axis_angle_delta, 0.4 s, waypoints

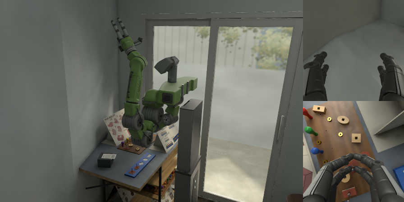R 509 -413 112, -12 -37 -92, -94 35 -1, 0, tips 18 -6 146, 18 7 146, -18 8 147, -18 -11 147. L 263 285 1103, 66 -31 68, 26 -76 -60, 126, tips 18 74 147, 18 -74 147, -18 -74 147, -18 74 147. Base. Camera -499 1479 1099, 40 -87 -28, -91 -42 2

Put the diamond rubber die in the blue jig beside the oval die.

right position: -4.9 7.6 7.2; rotation: 0.02 0.13 0.99 6.0; thumb: 0.0 0.3 -0.1; index: 0.0 -0.5 -0.2; middle: 0.0 -0.5 -0.2; ring: 0.0 0.5 -0.2
left position: -0.1 0.2 0.0; rotation: -0.49 0.87 0.06 0.1; index: 0.0 0.0 0.0; middle: 0.0 0.0 0.0; ring: 0.0 0.0 0.0
base: 0.0 0.0 0.0
